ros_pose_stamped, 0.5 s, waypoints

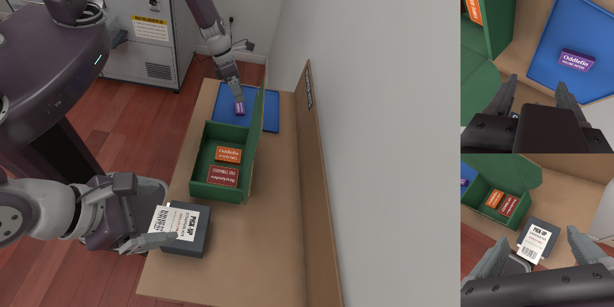R 409 -265 248, 52 38 -76, 58 -81 -1, 94. L 515 236 133, 49 -16 -86, -15 95 -26, 66. Base. Camera 520 -400 656, 0 58 -81, 98 14 10
right_pose: {position: {x: 0.4092, y: -0.2647, z: 0.2477}, orientation: {x: -0.894, y: -0.285, z: -0.327, w: 0.108}}
right_gripper: {position: 0.0940}
left_pose: {position: {x: 0.5146, y: 0.2360, z: 0.1334}, orientation: {x: -0.107, y: 0.958, z: -0.111, w: 0.242}}
left_gripper: {position: 0.0655}
base: {forward: 0.0000, left: 0.0000, turn_left: 0.000}

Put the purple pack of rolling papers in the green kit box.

right_pose: {position: {x: 0.4096, y: -0.2658, z: 0.2468}, orientation: {x: -0.896, y: -0.281, z: -0.327, w: 0.104}}
left_pose: {position: {x: 0.5160, y: 0.2925, z: 0.1249}, orientation: {x: -0.099, y: 0.962, z: 0.024, w: 0.254}}
base: {forward: 0.0007, left: 0.0005, turn_left: 0.000}
